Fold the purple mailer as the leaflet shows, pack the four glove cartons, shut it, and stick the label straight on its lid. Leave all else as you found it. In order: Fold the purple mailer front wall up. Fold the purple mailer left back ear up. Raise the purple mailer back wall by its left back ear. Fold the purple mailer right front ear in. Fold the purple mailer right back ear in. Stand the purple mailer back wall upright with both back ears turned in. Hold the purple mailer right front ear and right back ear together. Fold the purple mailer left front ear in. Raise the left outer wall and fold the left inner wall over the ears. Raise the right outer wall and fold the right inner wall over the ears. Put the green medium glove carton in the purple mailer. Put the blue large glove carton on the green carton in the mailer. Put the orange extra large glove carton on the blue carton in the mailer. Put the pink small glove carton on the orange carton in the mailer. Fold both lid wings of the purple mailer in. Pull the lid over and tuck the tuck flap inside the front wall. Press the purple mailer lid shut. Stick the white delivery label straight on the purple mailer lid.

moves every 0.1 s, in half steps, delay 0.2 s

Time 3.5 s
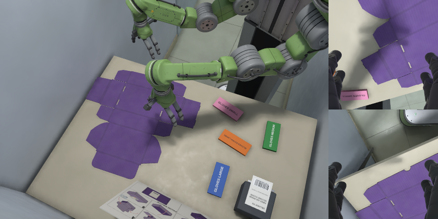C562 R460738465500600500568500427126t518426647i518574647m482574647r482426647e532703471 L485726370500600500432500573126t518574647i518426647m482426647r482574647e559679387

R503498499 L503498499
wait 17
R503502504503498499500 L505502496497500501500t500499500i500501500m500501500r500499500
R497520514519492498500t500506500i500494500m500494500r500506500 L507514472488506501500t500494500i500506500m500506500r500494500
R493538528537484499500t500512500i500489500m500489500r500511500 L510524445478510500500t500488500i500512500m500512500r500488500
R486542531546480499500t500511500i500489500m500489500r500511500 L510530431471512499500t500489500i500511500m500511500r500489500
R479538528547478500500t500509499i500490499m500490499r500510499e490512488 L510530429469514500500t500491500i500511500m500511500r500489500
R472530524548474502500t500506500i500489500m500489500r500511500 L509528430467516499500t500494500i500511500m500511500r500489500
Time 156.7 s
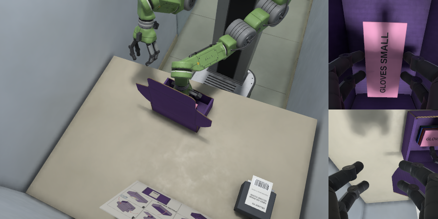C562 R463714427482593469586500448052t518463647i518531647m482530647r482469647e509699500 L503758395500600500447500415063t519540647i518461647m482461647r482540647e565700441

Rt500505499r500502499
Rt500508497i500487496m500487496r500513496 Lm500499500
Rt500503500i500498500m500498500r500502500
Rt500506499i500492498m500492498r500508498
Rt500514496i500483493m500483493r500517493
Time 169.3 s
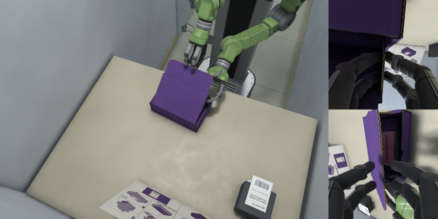C562 R514716417472583451544556570024t518480647i518520646m482520647r482480647e527708510 L529741388455541420589508454000t519507646i518493646m482492646r482506646e620719481

hold
hold
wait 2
R498500501
hold
hold
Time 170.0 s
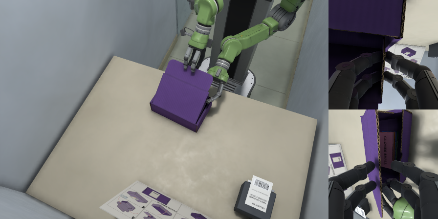C562 R514718416472583452542556571024t518480647i518520646m482520647r482480647e527709510 L529741388455541420589508454000t519507646i518493646m482492646r482506646e620719481

hold
Lt500494497i500506497m500509496r500493497
Lt500501500i500501500m500501500r500499500
Li500499500m500499500r500501500
Lt500501500i500498500m500499500r500502500
Lt500501500i500498500m500498500r500502500
Lt500502500i500497500m500498500r500503500
Lt500508500i500491501m500492500r500509500
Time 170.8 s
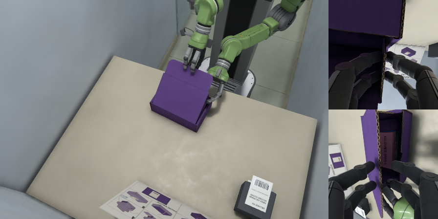C562 R514719416472583452542556571024t518480647i518520646m482520647r482480647e527709510 L529741388455541420589508454002t518510647i518492646m482490647r482508647e620719481

Lt500511499i500490500m500491500r500511500
Lt500510499i500492500
Lt500503500
hold
hold
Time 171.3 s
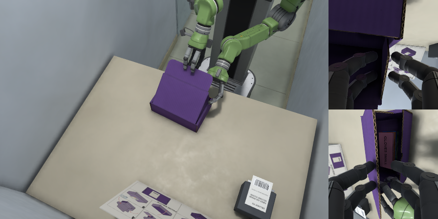C562 R514719416472583452542556571024t518480647i518520646m482520647r482480647e527709510 L529741388455541420589508454023t518521646i518482646m482482647r482518647e620719481

Lt500499500i500499500
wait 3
L504498507
L510498517500498500500
L520496533500496500500
R501498502e500498500 L528494546500494500500e539502514
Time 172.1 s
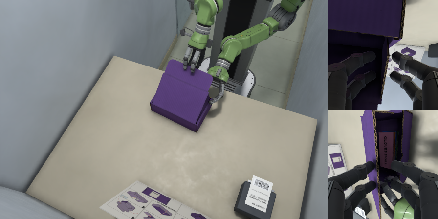C562 R514719416472583452542556571024t518480647i518520646m482520647r482480647e527709510 L530741388455541420589508455024t518520647i518480646m482480647r482520647e621719481

L533494555500492500500
L537494557498492501500
L528494544498494501500
L512498521
hold
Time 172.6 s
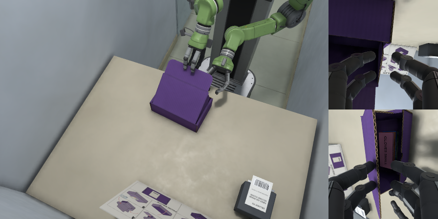C562 R514718416472583452542556571024t518480647i518520646m482520647r482480647e527709510 L538740401460541418591508460024t518520647i518480646m482480647r482520647e632718484

hold
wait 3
L499500503
hold
hold
Le495526499
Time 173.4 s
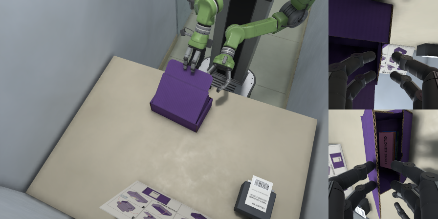C562 R514718416472583452542556571024t518480647i518520646m482520647r482480647e527709510 L538740402461541417592508461024t518520647i518480646m482480647r482520647e634718484

Le495526499
hold
hold
L466524525498496508500t500503500i500497500m500497500r500503500
L435544548495492515500t500508500i500492500m500491500r500509500
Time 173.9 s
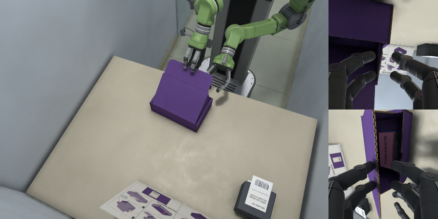C562 R514718416472583452542556571024t518480647i518520646m482520647r482480647e527709510 L538740402461541417592508461024t518520647i518480646m482480647r482520647e634720484

L444538543497494507500t500513500i500486500m500486500r500514500
L477520523507498491500t500516500i500483500m500483500r500517500
L517500497516504472500t500515500i500484500m500484500r500515500
L548480478522510454500
L568466462526514442500e481474519
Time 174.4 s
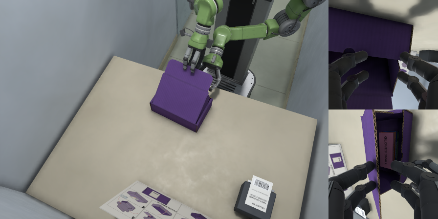C562 R513719415472583452542556571024t518480647i518520646m482520647r482480647e527709510 L529748410464542416593509464055t518536647i518465647m482465647r482535647e627725478

Re501506497 L575462450529516439500i500498500e460478510
L565464438525518445500
L550472424520520455500
L531482407513522471500
L513488394507524484500
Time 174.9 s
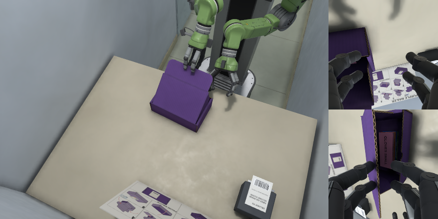C562 R514718416472583452542556571024t518480647i518520646m482520647r482480647e527710509 L546740397482572434582474449070t518543647i518457647m482457647r482542647e620718480

L502494382501524497500
L493498376498524504500
L485500378497526507500
L480498384499528505500
L464494405501530502500
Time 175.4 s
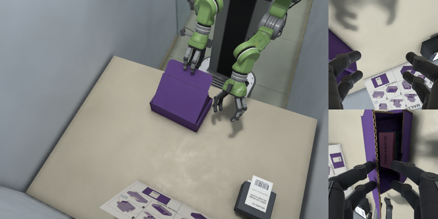C562 R514718416472583452542556571024t518480647i518520646m482520647r482480647e527710509 L548739366474577442565470430070t518543647i518457647m482457647r482542647e604717466

L446490430503532498500
L423484457510536494500
L404482483514540489500
L385478503517544485500
L377476516520544483500
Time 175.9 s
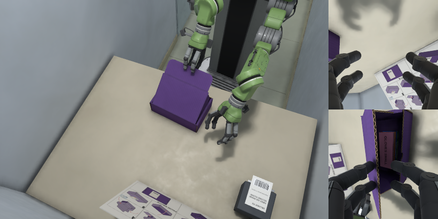C562 R514718415472583452542556571024t518480647i518520646m482520647r482480647e527710510 L533737346459581458540474412070t518543647i518457647m482457647r482542647e594710441

L378478522518546483500
L382484524512548486500
L393500527501550490500
L404516530489552497500
L421536531480550505500
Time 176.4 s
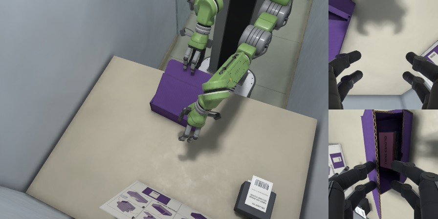C562 R514718415472583452542556571024t518480647i518520646m482520647r482480647e527710510 L501733351461591488495485401070t518543647i518457647m482457647r482542647e573689421

L438548533473546509500
L456554531476538510500
L469552530480528510500
L484546528488516507500
L494542525495506503500
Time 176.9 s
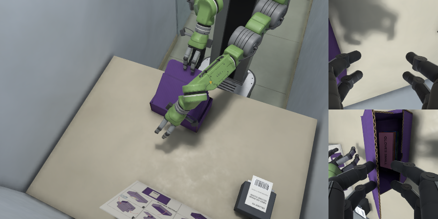C562 R514718416472583452542556571024t518479647i518520646m482520647r482480647e527710510 L483744359453588490457467416070t518543647i518457647m482457647r482542647e564691422

Rt500501499 L499524514
L501508506498500501500
L502498503
hold
R503504505t500499500i500498500m500497500r500503500
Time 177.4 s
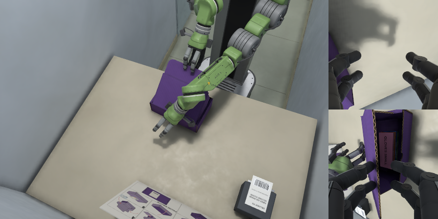C562 R514718416472583452542556571024t518480646i518520646m482520647r482480647e527710510 L481751363450586489453462420070t518543647i518457647m482457647r482542647e565698426

R510524517503500498500i500495500m500495500r500505500 L503498505
R520546530505498497500m500495500r500501500 L506498506
R522560533507498496500i500499500m500499499r500502499 L506498506
R518566531t500506498i500493497m500492496r500509496
R514570524i500494497m500493497r500509497
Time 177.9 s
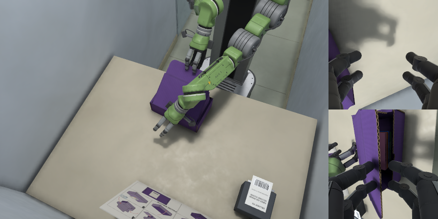C562 R516725420473584454543554573021t518479646i518516646m482515647r482481647e527711514 L482751363450586489454463420069t518543647i518458647m482457647r482542647e566699427

R512572521498500501500t500505499r500509498
R510570517493500504500
R508568514488500507500t500502500i500497499m500496499r500507498
R505566509481500511500t500502499i500495498m500494497r500508497
R502560503474500515500t500501500i500496499m500495498r500507498
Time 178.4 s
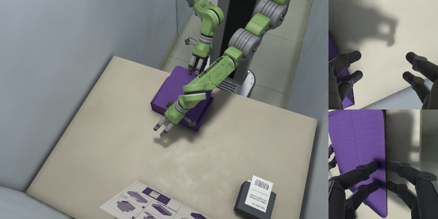C562 R519744425472583452542556572011t518485645i518512644m482512645r482485645e526718525 L482751363450586489454463420070t518543647i518457647m482457647r482542647e566699427

R498552497469500518500i500497499r500506498
R494550490465500523500t500499500m500496498r500506499
R489546481463500524500t500499500
R487536475466500521500t500502500i500494498m500492497r500510498
R491520482479500512500t500501500i500495499m500493498r500508499
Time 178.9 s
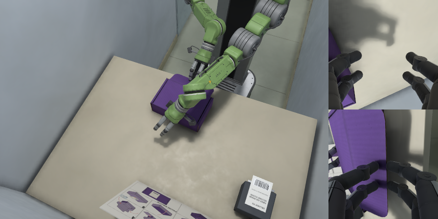C562 R519757424460561431531579552011t518486645i518512645m482513645r482484645e522725539 L482750364450586489454462420069t518543647i518458647m482457647r482542647e566699427

L502502503i500496500
hold
Ri500495498 Li500495500
R501500502500500500500r500508498 L501498502
Li500494499
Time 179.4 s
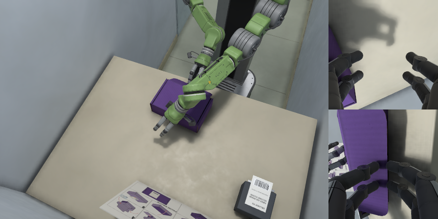C562 R517760421457548424524588542010t518487645i518513646m482513646r482484646e521727542 L482750363450586489453462420067t518543647i518460647m482458647r482542647e566698427

R499500498t500501500i500495498r500509498
Rm500494498 Li500495499
hold
Li500494500
R499500494i500496499 L505502504
R499500491503504501500 L509502507
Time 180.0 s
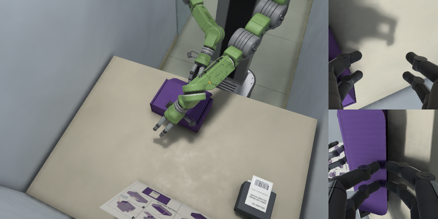C562 R518760422457548423524588541007t518487645i518511645m482511645r482487645e520727543 L482750363450586489453462420069t518543647i518458646m482457647r482542647e566698427

R499500491 Li500494499
R500498493 L508504505
Li500492499
Li500491499
hold
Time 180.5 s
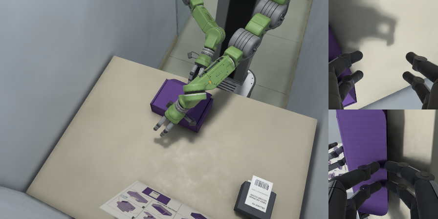C562 R517761421456549425525587542006t518488645i518510645m482511645r482489645e521728541 L482750363450586489453462420067t518543647i518460647m482458647r482542647e566699427

R500484493495502503500 Li500490499
R498468489490502506500
R498454489 L505504504i500489499m500498500
R499452491500500500500
R497450490505500497500 Lm500499500
R497450490509502495500 Li500490499
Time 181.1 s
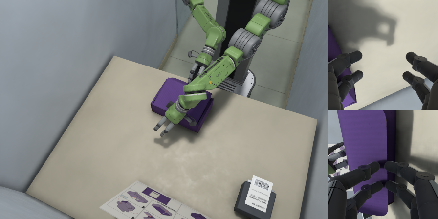C562 R517756420455545423522590538006t518488645i518510645m482511645r482491644e520727541 L482750363450586489453462420069t518543647i518458647m482457647r482542647e566699427

R496450489512502493500
R495450487512500493500
R493452485510500494500 Lm500501500
R492454484509502495500
R490458480505502497500 Li500492499
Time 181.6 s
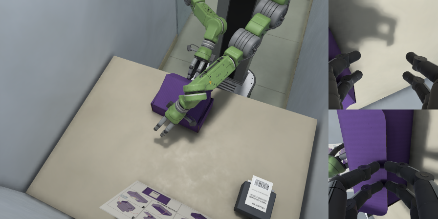C562 R517744418457553427527585546006t518488645i518509645m482510645r482491644e523725537 L482750363450586489453462420071t518543647i518456647m482457647r482542647e566699427

R487462478
R485476474495500503500
R483492471488500507500t500502500i500497499m500494498r500503499 Li500493499
R484510473486500508500
R485522474488502507500t500498502i500506503m500506502r500494503
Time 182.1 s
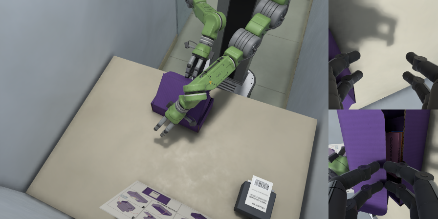C562 R514735413458556428528583548005t518488645i518508644m482510645r482491644e525724530 L482750363450586489453462420071t518543647i518456647m482457647r482542647e566699427

R490520483491502505500i500508503r500492503
Rt500496502i500507502m500507502 Li500494500
Rt500497502i500502501m500503501r500495502 Li500495500
Rr500496502
Rm500499500r500496502 L505502504
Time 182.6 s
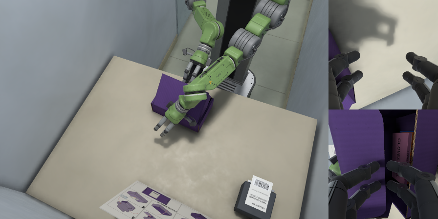C562 R511739408455547424524588541011t518487646i518514647m482514646r482488646e525726530 L482750363450586489453462420072t518543647i518455647m482457647r482542647e566699427

Rm500499500 L511494510i500496499
Ri500500499 L519480519500498500500i500496499
R500498500 L521470527499496498500i500496499
Rr500496501 L520466530498496497500
L518466531500496496500i500495500
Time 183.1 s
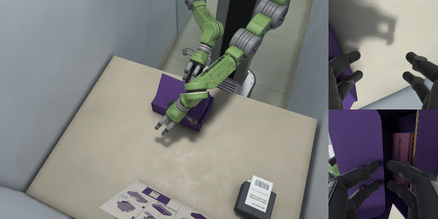C562 R510739408455547424524588541012t518486647i518514647m482514647r482486647e525726530 L484748365450586488454462420070t518543647i518457647m482457647r482542647e568700429

L516464530503498493500i500494500
R499500498502500499500 L517466532506500494500
R499502498503500498500t501499500 L521470534507500496500
R499504498507498496500 L524476539509500495500
R501508497510498494500 L524482544509500495500
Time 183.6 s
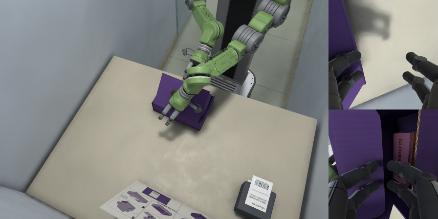C562 R510739408455548424524588541012t518485647i518514646m482514647r482486647e525726529 L489739372454588488454465419070t518543647i518457647m482457647r482542647e570701434

R503512501514498492500t500499500 L525488546509500495500i500492500
R505516504515500491500 L525494546509500495500i500491499
R504516507514500492500r500496502 L523500542508500498500i500490499
R505514509512500493500t500501500r500495502 L519508535505500497500i500488499
R507510512510500497500 L515516528504498495500i500485500
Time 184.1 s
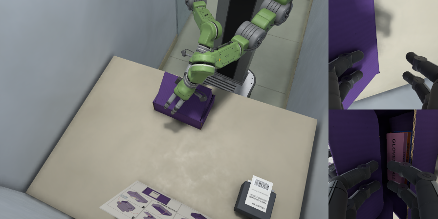C562 R511742408459557429528582550013t519485647i518514646m482514647r482487646e526725527 L495734383458590494453472416066t518543647i518461647m482457647r482542647e574701438

R510506517507500496500r500493502 L511522522i500482500
R511498531505502497500r500491503 L508526516501498497500i500479501
R512490547503502498500i500501501r500490503 L505530513500498496500i500477501
R505482562502500496500m500502500r500489503 L504532511499498494500i500475501
R495476570504500495500m500501500r500489502 L504532511497498495500i500475500
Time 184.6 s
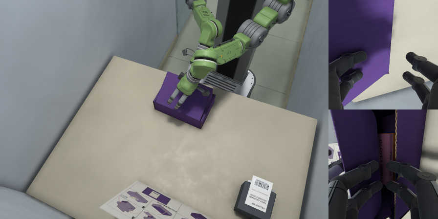C562 R513746414462564433531577556011t519486647i518513646m482513646r482490646e525724529 L498736389460592495453475415061t518543647i518466645m482457647r482542647e576703442

R484476570507502496500r500496500 L502524508497498495500i500483499
R473476563508500498500r500504499e499488545 L502522503497498495500i500490499
R465476554508500498500r500506498 L501522502497498495500i500496499
R463476548507500496500 L502522503498500497500i500500499
R476482533505500497500 L502520503i500503500
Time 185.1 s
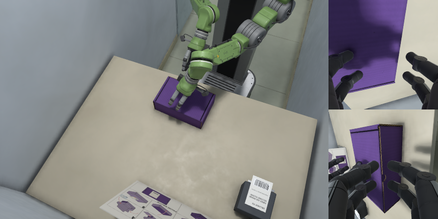C562 R510741431463568436533574559012t519486647i518514647m482514647r482481648e523721544 L499743390466594493453476415083t518543647i518444646m482457647r482542647e576705444

R489492513 L503518501497500499500i500504502
Re501526486 Li500506502
Li500507503
Li500509503
Li500511503
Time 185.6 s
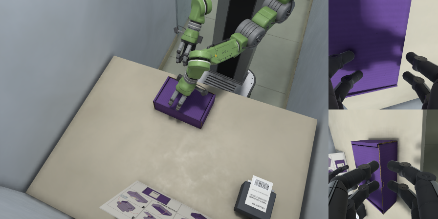C562 R505737438465571438535571561012t519486647i518514647m482514647r482485647e526719549 L499744391468595492452477415080t518543647i518447645m482457647r482542647e575705444

Li500512503
Li500513502
R498502497 Li500514502
Re501514490 Li500515502
R500502496 Li500516501
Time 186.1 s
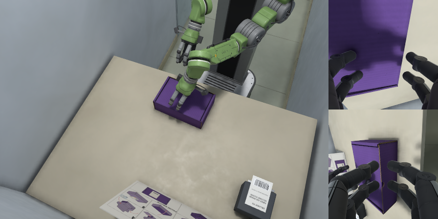C562 R505737438465571438535571561012t519486647i518514647m482514647r482485647e526720548 L499744392469595493452478415078t518543647i518449646m482457647r482542647e575705444

Li500518501
Li500519501
Rt500496500i500503500m500504500r500497500 L499508491499498505500t500496500i500507501m500504500r500496500
R501500497t500491500i500509500m500509500r500491500 L504488484500488507500t500491500i500505500m500509500r500491500
R501498495t500486500i500514500m500514500r500486500 L510470473503478512500t500488500i500507500m500512500r500488500
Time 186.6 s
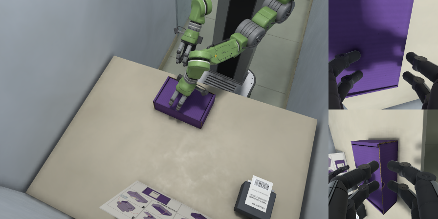C562 R505738438465571438535571561012t519486647i518514647m482514647r482485647e526721548 L499745391469595492452478415069t518543647i518458647m482457647r482542647e575705444

R506494494t500483500i500517500m500517500r500483500 L516468465508466516500t500488500i500511500m500512500r500488500
R509492495t500485500i500516500m500516500r500484500 L523480456513454518500t500488500i500512500m500512500r500488500
R509490495500502500500 L529496448517444520500t500488500i500513500m500513500r500487500
R508490493 L534506440518440522500t500499499i500503499m500502499r500497499
R507490491 L539508437519438524500t500495499i500508498m500508498r500492498
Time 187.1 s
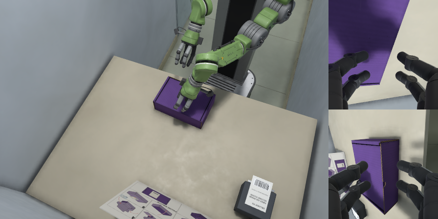C562 R505737436465571439535571562049t519467647i518532647m482532647r482468647e525721546 L502740383462592490477480405041t518527647i518471647m482472647r482528647e578704442

R507492491 L543506435520436525500t500496500i500504500m500504500r500496500
R508490490e500508481 L547502435518436526500t500496500e517504494
R508488490 L549500438518438526500t500500501i500501500m500501500r500499500
R507488491 L551500437519438528500t500495498i500508497m500508497r500492497
R507490491 L553500436519438528500t500499500i500501500m500501500r500499500
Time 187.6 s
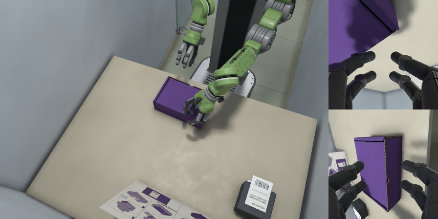C562 R507735434465571439535570562059t519463647i518537647m482537647r482462647e525722542 L512741365451585481537500407023t518519646i518480647m482481646r482518647e586706439

R508490490 L556502438519440528500t500496499i500506499m500506499r500494499
R508490490 L562502440518440531500t500502501i500498501m500497501r500504501
R508488493 L567500441517440532500i500498501m500497501
R508486493 L574500444517440532500i500497501r500504501
R507486491 L577498445516442535500
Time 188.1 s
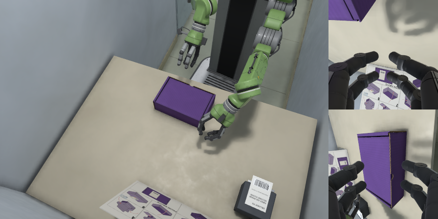C562 R509732431465571439535570562059t519463647i518537647m482537647r482462647e525722538 L527741347444575465577532445015t518516646i518485645m482486645r482514646e594708438

R507486491498500501500 L579500446514442536500
R508486490 L582502446514442536500
R508486490 L584504450514442536500
R508486493 L584510454513444537500
R506486494 L586516458511446538500
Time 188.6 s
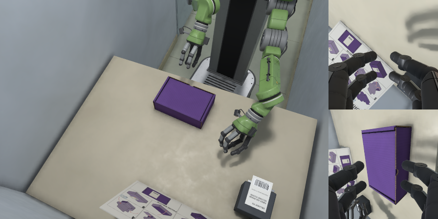C562 R511728428464570439535571561059t519463647i518537647m482537647r482462647e525722533 L548741331446564446578563497020t518518646i518482646m482482646r482518646e601711439

R506486494498498501500 L588522464508448537500
R507484491 L593528468508450537500
R508484493498500501500 L594530470506452538500
R506488494 L580526473505456532500
L546514487503474517500
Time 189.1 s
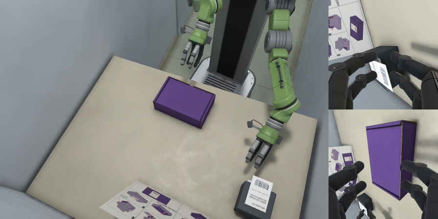C562 R512725425464570438534572561059t519463647i518537647m482537647r482462647e525721529 L572746319456554428542583537020t518518646i518482646m482482646r482518646e607714441

R500496500
hold
hold
hold
hold
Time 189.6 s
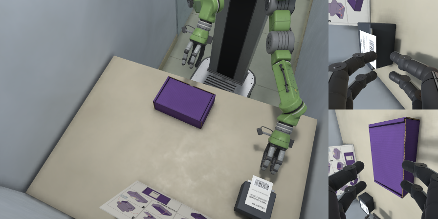C562 R513723424464570438534572560059t519463647i518537647m482537647r482462647e526721528 L583750315464550421521586546020t518518646i518482646m482482646r482518646e609716441

R499498505
R500498507 L498498501
hold
hold
L490500487
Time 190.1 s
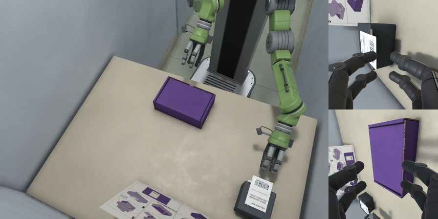C562 R513723425464570438534572560059t519463647i518537647m482537647r482462647e526721528 L583750315464550421521586546020t518518646i518482646m482482646r482518646e609716441

L481504472
L479502466498498501500
L483502471
L485500474
L488500477
